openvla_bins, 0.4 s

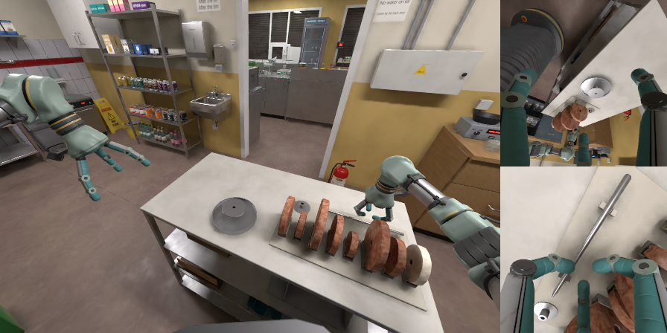R 467 191 712, 3 78 63, -43 58 -70, 29, tips 0 -22 133, 19 11 133, -19 11 133. L -375 23 520, 37 75 54, -63 -22 74, 142, tips 0 82 147, 71 -41 147, -71 -41 147. Base. Camera 649, 0 -82 -57

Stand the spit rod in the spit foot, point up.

129 157 151 128 128 128 52 128 128 128 128 128 128 128 128 128 128 128 128 128 128 128 255 128 128 128 128 128 128 128 128 128 128 128 128
